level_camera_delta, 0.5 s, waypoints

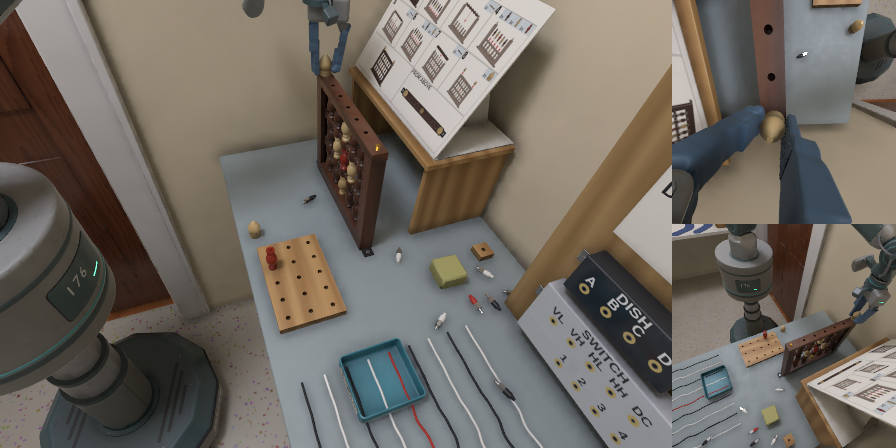R -23 400 832, 0 100 -1, -100 0 -2, 26. Camera 690, 3 74 67, 100 -4 0

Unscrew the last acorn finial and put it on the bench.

R507500489501392501474
